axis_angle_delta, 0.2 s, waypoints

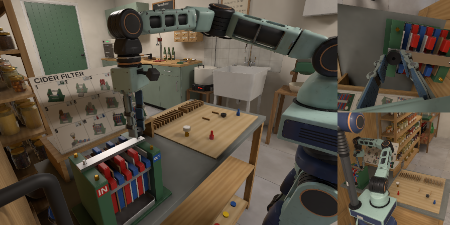R 416 440 241, 0 0 -100, -39 92 0, 34. Base. Camera -2 723 486, 65 -66 -38, -72 -69 -4

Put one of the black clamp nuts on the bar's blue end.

position: 0.1 0.0 -0.3; rotation: -0.32 0.93 0.17 0.1; gripper: 0.0
base: 0.0 0.0 0.0
